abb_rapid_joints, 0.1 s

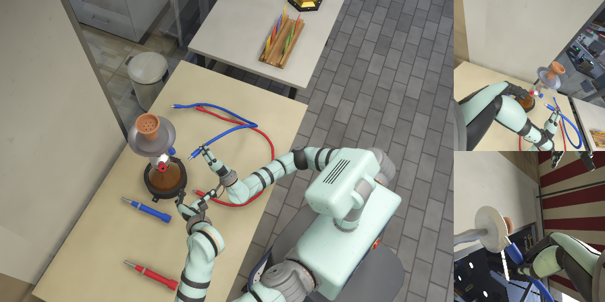R joints 57 9 -60 90 -55 -93 96, 549 52 1079, 97 -25 7, -1 24 97, 8, tips 13 27 106, 17 48 107, 3 47 107. L joints 45 87 15 131 -112 93 -79, 408 219 1237, 32 -86 -40, -77 -48 43, 81, tips 13 10 103, 18 -89 104, 3 -89 105. Torso joints 224. Base. Camera 86 466 2260, 30 -35 -89, -75 -66 0
T_ROB_R: MoveAbsJ [56.5,8.7,-60.1,90.4,-54.9,-92.7,96.1], vmax, fine, tool0;
T_ROB_R: g_MoveTo 8.4;
T_ROB_R: Set_thumb [13.1,26.6,105.5];
T_ROB_R: Set_index [17.4,48.3,106.5];
T_ROB_R: Set_middle [3.2,46.9,107.3];
T_ROB_L: MoveAbsJ [45.1,87.0,14.7,131.5,-111.8,93.4,-78.8], vmax, fine, tool0;
T_ROB_L: g_MoveTo 80.6;
T_ROB_L: Set_thumb [12.7,10.3,103.3];
T_ROB_L: Set_index [17.8,-89.0,104.3];
T_ROB_L: Set_middle [3.4,-89.5,105.3];
Set_torso [224.1];
Set_base [0.0,0.0,0.0];

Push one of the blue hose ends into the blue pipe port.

T_ROB_R: MoveAbsJ [58.1,12.1,-60.9,89.3,-52.0,-89.4,89.0], vmax, fine, tool0;
T_ROB_R: g_MoveTo 0.0;
T_ROB_R: Set_thumb [20.7,76.9,69.5];
T_ROB_R: Set_index [14.8,13.5,84.1];
T_ROB_R: Set_middle [4.7,25.7,94.0];
T_ROB_L: MoveAbsJ [45.1,87.0,14.8,131.5,-111.8,93.5,-78.9], vmax, fine, tool0;
